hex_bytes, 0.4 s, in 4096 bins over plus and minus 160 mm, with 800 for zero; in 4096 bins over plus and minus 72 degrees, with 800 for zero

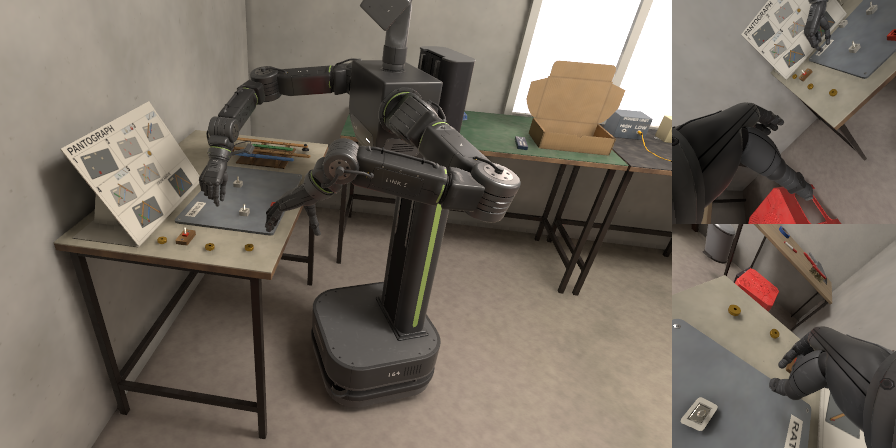R -297 615 1104, 1 100 1, -20 2 -98, 9, tips 12 24 104, 13 54 105, 6 37 63, -8 34 55, -18 33 50. L -59 506 805, 0 100 0, 97 0 -24, 81, tips 13 10 103, 18 -89 104, 3 -90 105, -11 -90 102, -24 -88 86. Base. Camera 699, 3 52 85, 100 -6 0

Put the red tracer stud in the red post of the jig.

689B437F37FF7F4A12E5B8008008008008008008008008008008008008008008007FA7FF803800800800000800800800800800800800800800800800800800800800800800800
